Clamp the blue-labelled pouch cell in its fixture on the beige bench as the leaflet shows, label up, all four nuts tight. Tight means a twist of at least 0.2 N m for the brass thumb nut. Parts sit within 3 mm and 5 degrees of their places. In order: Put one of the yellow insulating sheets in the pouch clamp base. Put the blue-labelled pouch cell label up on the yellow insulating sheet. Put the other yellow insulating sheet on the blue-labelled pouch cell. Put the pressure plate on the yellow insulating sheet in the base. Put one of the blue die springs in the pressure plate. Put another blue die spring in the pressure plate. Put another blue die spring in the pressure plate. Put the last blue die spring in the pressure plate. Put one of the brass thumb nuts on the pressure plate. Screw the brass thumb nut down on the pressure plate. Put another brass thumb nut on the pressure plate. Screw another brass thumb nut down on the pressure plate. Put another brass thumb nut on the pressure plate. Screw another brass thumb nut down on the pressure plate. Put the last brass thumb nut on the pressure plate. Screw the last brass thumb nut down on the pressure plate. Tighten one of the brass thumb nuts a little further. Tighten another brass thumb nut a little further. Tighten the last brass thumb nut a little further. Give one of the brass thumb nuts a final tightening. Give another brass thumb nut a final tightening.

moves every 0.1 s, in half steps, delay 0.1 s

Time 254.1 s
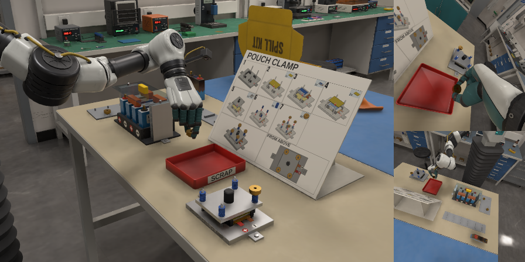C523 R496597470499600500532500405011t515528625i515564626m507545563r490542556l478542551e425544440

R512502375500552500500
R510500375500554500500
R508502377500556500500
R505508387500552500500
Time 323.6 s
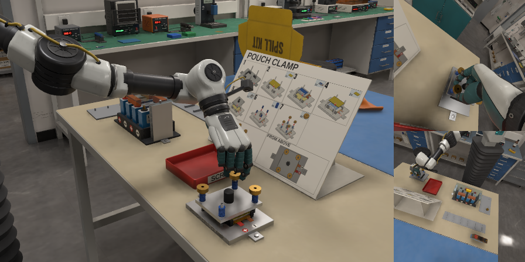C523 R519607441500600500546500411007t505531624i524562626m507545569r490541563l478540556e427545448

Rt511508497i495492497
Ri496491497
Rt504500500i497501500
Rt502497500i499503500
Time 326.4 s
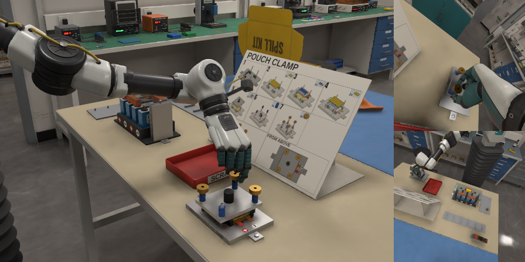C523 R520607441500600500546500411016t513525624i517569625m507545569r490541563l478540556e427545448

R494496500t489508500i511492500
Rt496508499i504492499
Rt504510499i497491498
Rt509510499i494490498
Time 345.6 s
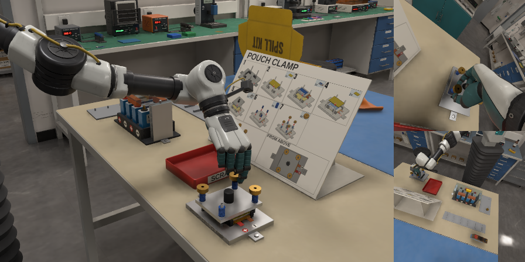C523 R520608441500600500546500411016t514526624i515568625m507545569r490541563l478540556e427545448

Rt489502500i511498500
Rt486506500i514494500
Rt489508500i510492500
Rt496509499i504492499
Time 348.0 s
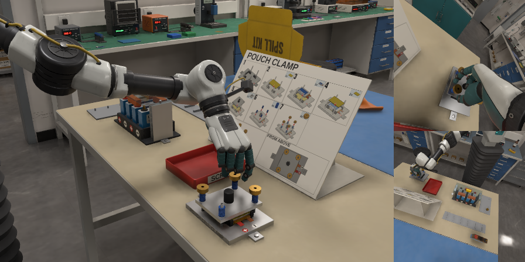C523 R520608441500600500546500411007t498531624i531562625m507545569r490541563l478540556e427545448

Rt507510499i494490498
Rt508510499i494491498
Rt509506500i496494498
Ri496494498
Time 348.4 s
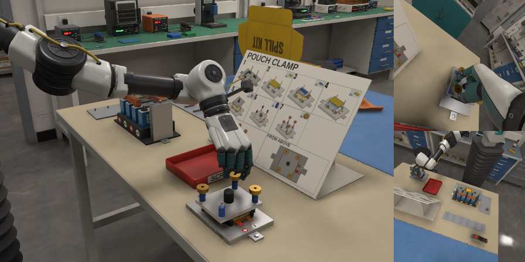C523 R520608441500600500546500411001t501535624i528558626m507545569r490541563l478540556e427545448

Rt510505499i495495497
Rt511505498i494495497
Rt511506498i493494497
Rt511507497i493493497
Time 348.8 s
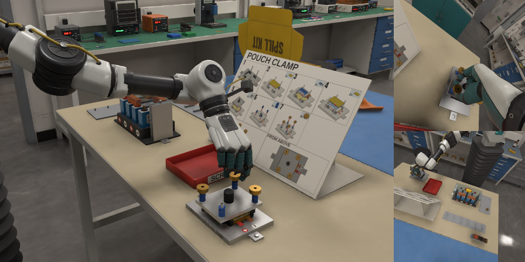C523 R520608441500600500546500411007t505531624i523562625m507545569r490541563l478540556e427545448

Rt511508497i494492497
Rt510509497
hold
Rt502498500i499503500
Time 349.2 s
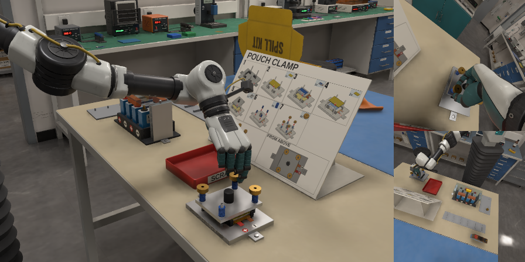C523 R519608441500600500546500411011t514528624i516564625m507545569r490541563l478540556e427545448

Rt500496500i499505500
Rt499496500i501505500
Rt493499500i506502500
Rt488503500i512497500
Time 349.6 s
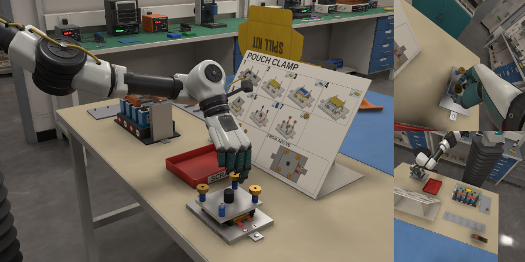C523 R520608441500600500546500411017t513525624i516569625m507545569r490541563l478540556e427545448

Rt486507500i514493500
Rt490508500i509492500
Rt498509499i502492499
Rt505510499i496490498
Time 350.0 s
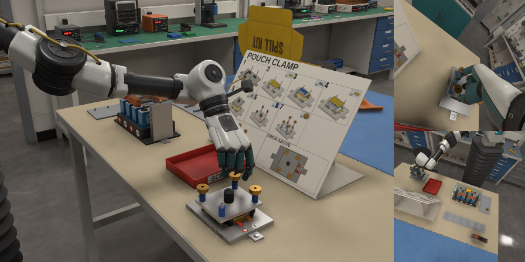C523 R520608441500600500546500411005t498533624i531561625m507545569r490541563l478540556e427545448

Rt508510499i494490498
Rt509506500i495493498
Rt509505500i496494498
Rt509505499i495494497
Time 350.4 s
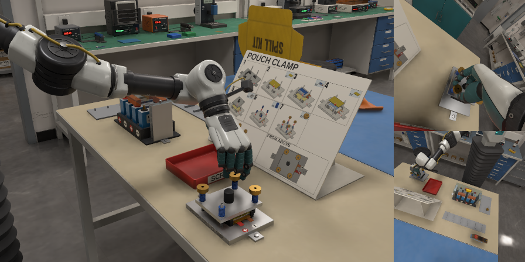C523 R520608441500600500546500411002t501535624i527559625m507545569r490541563l478540556e427545448

Rt510505498i495495497
Rt511506498i494494497
Rt512507498i494494497
Rt511508498i494493498
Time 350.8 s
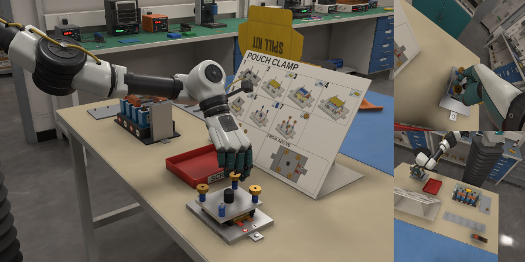C523 R520608441500600500546500411008t506531624i522563625m507545569r490541563l478540556e427545448

Rt511509498i495492498
Rt509510497
Rt504499500i497501500
Rt502496499i499504499
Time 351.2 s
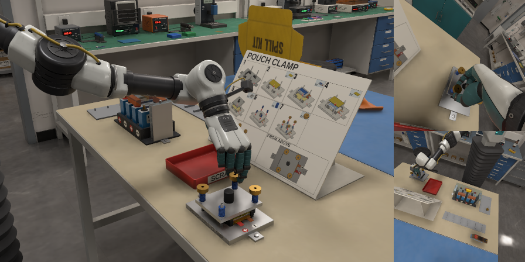C523 R519608441500600500546500411011t514528624i516565626m507545569r490541563l478540556e427545448

Rt500496499i500504499
Rt496498500i504503500
Rt490501500i510499500
Rt486505500i514495500
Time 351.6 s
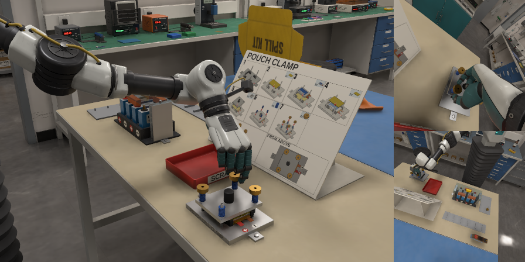C523 R520608441500600500546500411016t510525624i520569625m507545569r490541563l478540556e427545448

Rt487508500i512492500
Rt494508500i505492500
Rt503510500i498491499
Rt508511499i494490497
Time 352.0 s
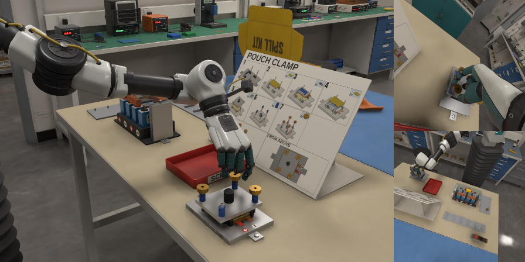C523 R520608441500600500546500411003t499534624i530559625m507545569r490541563l478540556e427545448

Rt509507500
Ri495494498
Rt509505499
Rt510505499i495495498
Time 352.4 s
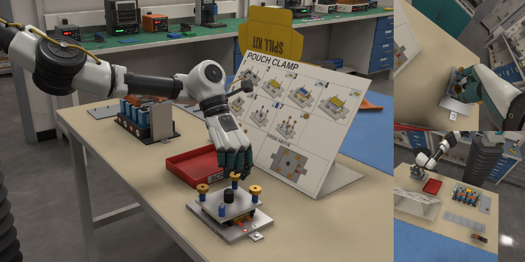C523 R520608441500600500546500411002t502534625i527559625m507545569r490541563l478540556e427545448

Rt510505498i494494497
Rt511506498i493494497
Rt511507497i493493497
Rt511508497i495492497
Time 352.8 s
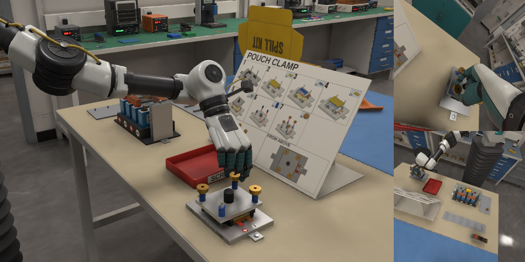C523 R520608441500600500546500411009t508530624i520563625m507545569r490541563l478540556e427545448

Rt510510497i497492497
Rt505500500i497501500
Rt502498500i498503500
Rt501496500i499505500
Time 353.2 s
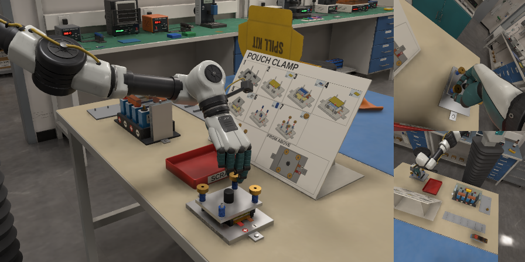C523 R519608441500600500546500411013t514527624i515566626m507545569r490541563l478540556e427545448

Rt498497500i502503500
Rt492499500i508500500
Rt487504500i513496500
R494496500t486507500i514493500
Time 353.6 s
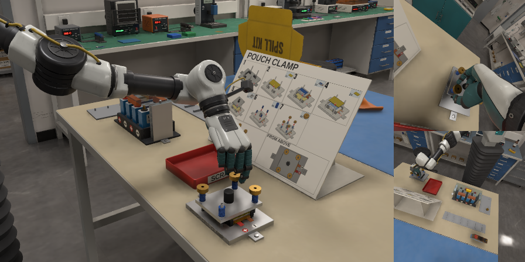C523 R520608441500600500546500411015t507526624i523568626m507545569r490541563l478540556e427545448

Rt491508500i508492500
Rt500509500i501492499
Rt506511499i495490498
Rt509510499i494490497
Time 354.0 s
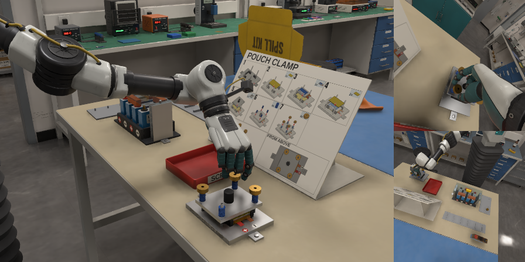C523 R520608441500600500546500411001t500535624i529558625m507545569r490541563l478540556e427545448

Rt508506499i495494498
Rt509505499
Rt509505499i495494498
Rt510505499i494495498
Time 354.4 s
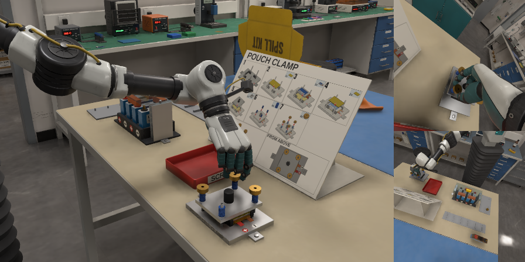C523 R520608441500600500546500411003t502534624i527559626m507545569r490541563l478540556e427546448

Rt511506498i494494497
Rt512507498i494494497
Rt511508497i494493497
Rt510509497i495492497
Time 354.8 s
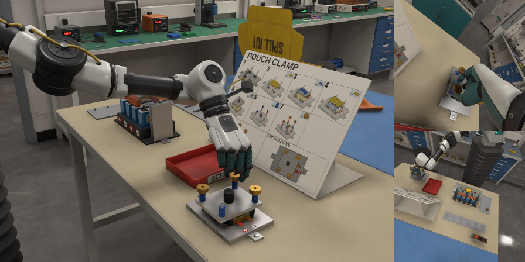C523 R520608441500600500546500411010t509529624i519564626m507545569r490541563l478540556e427546448

Rt508510497
Rt503499500i498501500
Rt501496500i499504500
Rt499496500i501504500
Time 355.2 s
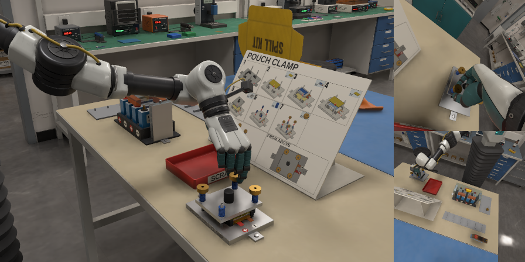C523 R519608441500600500546500411013t514527624i515566626m507545569r490541563l478540556e427546448

Rt495498500i506502500
Rt488502500i511498500
Rt485506500i513494500
Rt488508500i510492500
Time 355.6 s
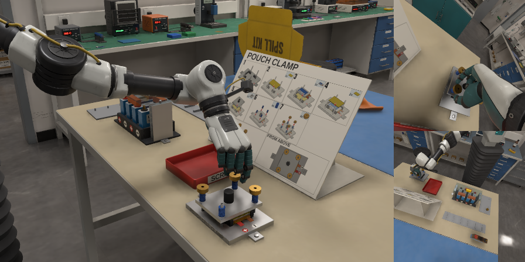C523 R520608441500600500546500411013t503527624i526566626m507545569r490541563l478540556e427545448

Rt497509499i504492499
Rt505510499i498491498
Rt508510499i494490497
Rt509506500i495493498
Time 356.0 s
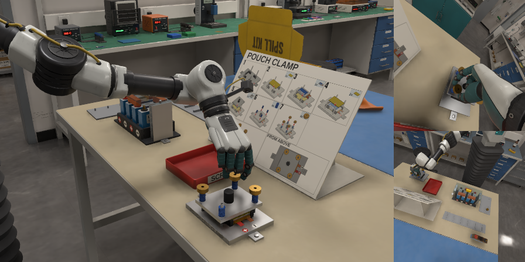C523 R519608441500600500546500411001t500535624i529558625m507545569r490541563l478540556e427546448

Ri495494498
Rt509505499i495494498
Rt510505499i495495498
Rt511505498i494494497
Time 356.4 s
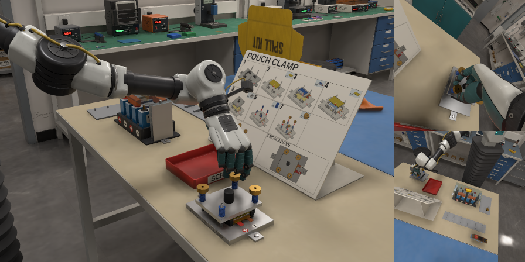C523 R520608441500600500546500411004t503533624i526560626m507545569r490541563l478540556e427545448

Rt511506498i494494497
Rt512507497i494493497
Ri495492497
Rt509510497i496491497
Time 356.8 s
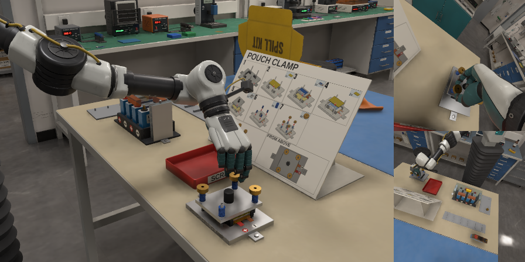C523 R520608441500600500546500411010t509529624i519564625m507545569r490541563l478540556e427545448

Rt504500500i497501500
Rt502497500i499504500
Rt501496500i500505500
Rt497497500i503503500
